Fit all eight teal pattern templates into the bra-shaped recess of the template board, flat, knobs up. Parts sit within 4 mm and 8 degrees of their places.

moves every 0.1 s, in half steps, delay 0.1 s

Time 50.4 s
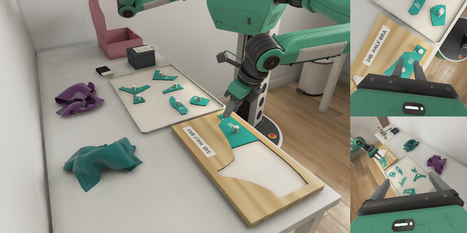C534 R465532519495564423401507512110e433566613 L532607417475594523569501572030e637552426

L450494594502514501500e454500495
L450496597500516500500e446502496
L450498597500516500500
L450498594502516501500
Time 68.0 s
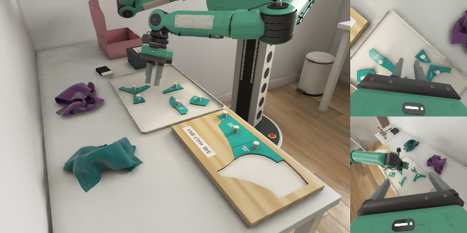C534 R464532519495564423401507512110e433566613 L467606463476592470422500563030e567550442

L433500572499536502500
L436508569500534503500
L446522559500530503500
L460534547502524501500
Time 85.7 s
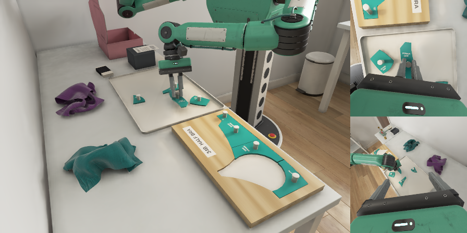C534 R464532519495564423401507512110e433566613 L497612446506593463401500483015e581556435

L523452446500526500500
L529472433500534500500
L530486425500536500500
L531496427500536500500
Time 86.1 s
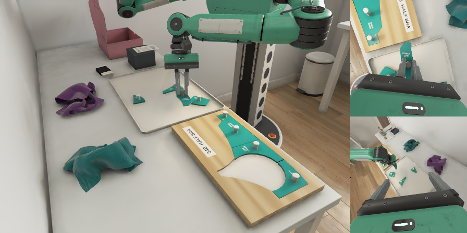C534 R465532519495564423401507512110e433566613 L503605430496593463401500510015e594551429

L533498428500538500500
L533498428500538500500
L533498428499536502500
L533498428499536502500e560492491
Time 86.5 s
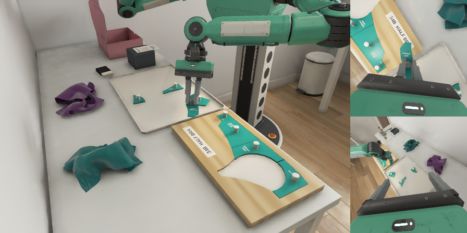C534 R465532519495564423401507512110e433566613 L510605414486593465407500538015e609550425

L534498429500536500500e556488493
L536498431500538500500
L538498432500538500500
L538498432499536502500
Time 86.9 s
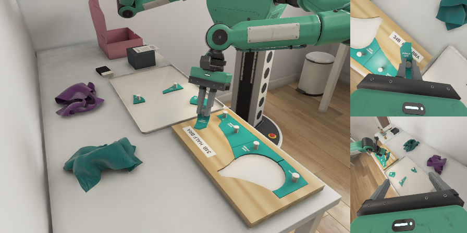C534 R465532519495564423401507512110e433566613 L517605400478593470420500560015e622548424

L538498432499536502500
L538498432500538500500
L539498433500538500500
L541498435497538500500
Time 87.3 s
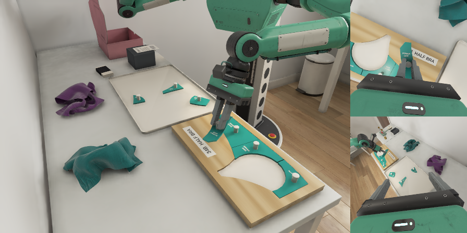C534 R465532519495564423401507512110e433566613 L527605383469593478443500582015e631549425

L542500436497536500500
L539502439500536500500
L536504446500532500500
L531510455499526502500
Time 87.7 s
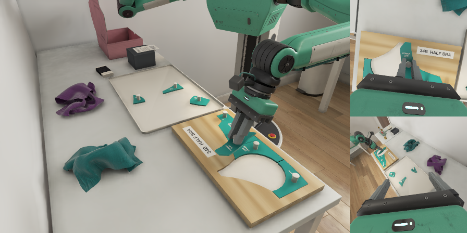C534 R465532519495564423401507512110e433566613 L535606371465592485463501593015e635550425

L522520471499518502500
L513524485500510500500
L505516494498506499500
hold
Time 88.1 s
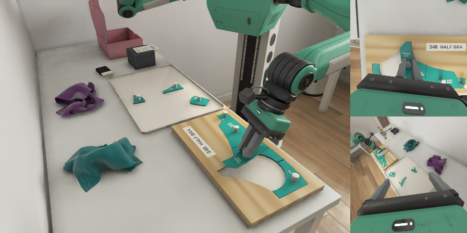C534 R465532519495564423401507512110e433566613 L538610366464592488472501596015e635552426

hold
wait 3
L500498503
L499498504
hold
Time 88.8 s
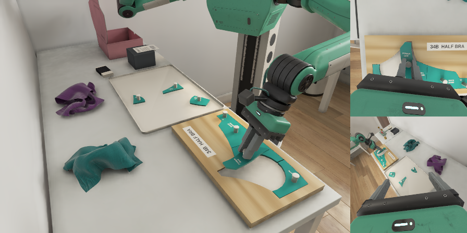C534 R465532519495564423401507512110e433566613 L538610366464592488472502596015e635552426

hold
hold
L500506503
L500516503
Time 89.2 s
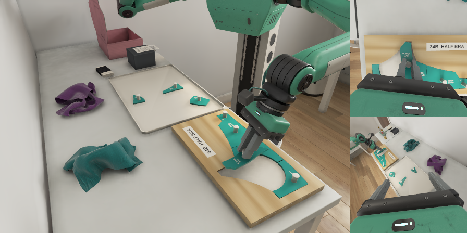C534 R465532519495564423401507512110e433566613 L538611367464592488472502596015e634553426

L502518501
L502512501
L500506503
hold
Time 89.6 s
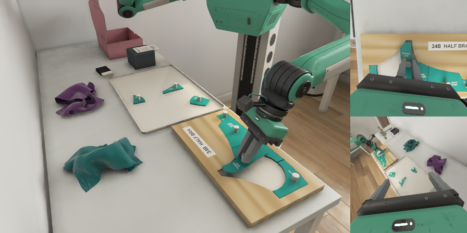C534 R465532519495564423401507512110e433566613 L538614367464592488472502596015e634554426

L502498501
L502498501
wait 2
L502504504502500501493
L502510504503498503493
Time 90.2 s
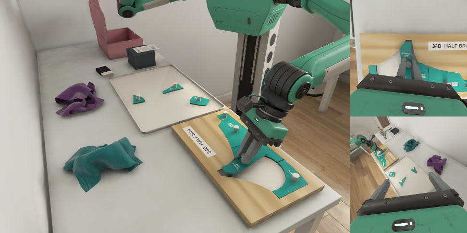C534 R465532519495564423401507512110e433566613 L538615367463592488472501596015e634554426

L502512501502498501493
L500508500
L495504503500494500500
L489500506500490500500
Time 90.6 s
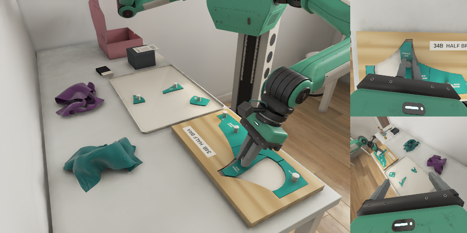C534 R465532519495564423401507512110e433566613 L537618367463592488468500595014e634556426

L489498506500488500500
L490498505500490500500e484494497
L495500503
L499500502
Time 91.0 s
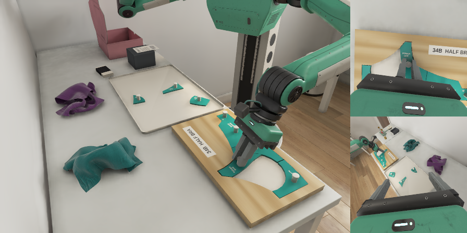C534 R465532519495564423401507512110e433566613 L535618367464592486463500593014e632554426

L502502501
hold
hold
L502502501500500500516
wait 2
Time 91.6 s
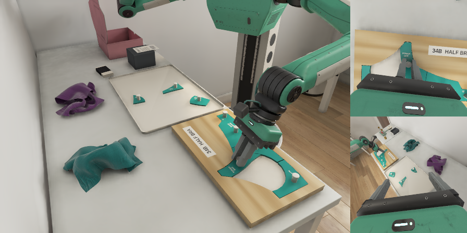C534 R465532519495564423401507512110e433566613 L535619367464592486463500593030e632555426

hold
hold
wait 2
L500472503
L501448508500496500500
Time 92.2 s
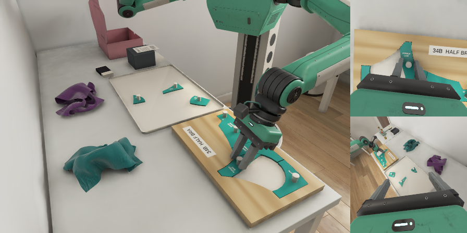C534 R465532519495564423401507512110e433566613 L535618367464592486463500593030e632554426

L495442530498486499500
L491450553500476497500
L488466569501468498500
L485482572500466500500
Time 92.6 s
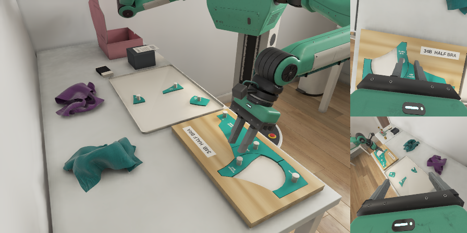C534 R465532519495564423401507512110e433566613 L533607375467592481451500587030e636549425

L486496575501466498500
L486498575501464498500
L486498575500464500500
L486498575500464500500
